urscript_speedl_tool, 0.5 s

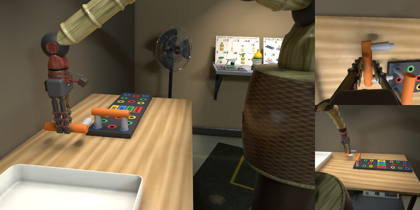R -310 358 851, 1 100 10, 9 -10 99, 30. Base. Camera 444, 1 31 95, 100 -3 0

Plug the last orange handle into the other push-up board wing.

speedl(in_tool([-0.033, 0.157, -0.146, -0.36, -0.07, -0.75]), a=5)
rq_move(255)
set_base([0.000, 0.000, 0.000])
